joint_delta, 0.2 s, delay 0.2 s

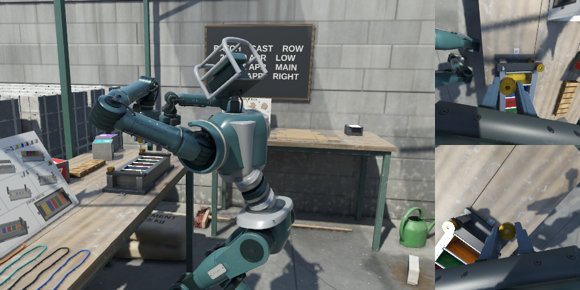R joints 115 44 -103 95 -82 89 68, 513 -230 141, 17 -6 -98, -33 -95 1, 28. L joints 125 50 -88 123 -64 101 -8, 340 180 221, 16 4 -99, 98 12 16, 28. Torso joints 256. Base. Camera -505 1159 475, 45 -87 -21, -88 -47 2

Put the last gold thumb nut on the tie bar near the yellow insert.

R511451515630484485671472 L520472433484513493825472
